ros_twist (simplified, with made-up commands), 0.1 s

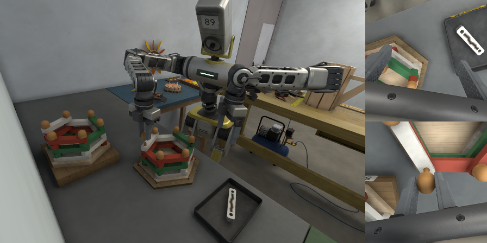R 521 -40 161, 0 0 -100, 0 100 0, 25. L 381 226 215, 0 0 -100, 71 71 0, 100. Base. Camera 956 367 553, -76 -43 -48, -53 84 9

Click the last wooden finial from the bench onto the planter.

right_twist: {linear: {x: 0.001, y: 0.004, z: -0.063}, angular: {x: 0.00, y: 0.00, z: 0.00}}
right_gripper: {position: 0.000}
left_twist: {linear: {x: 0.000, y: 0.000, z: 0.000}, angular: {x: 0.00, y: 0.00, z: 0.00}}
left_gripper: {position: 0.100}
cmd_vel: {linear: {x: 0.000, y: 0.000}, angular: {z: 0.00}}
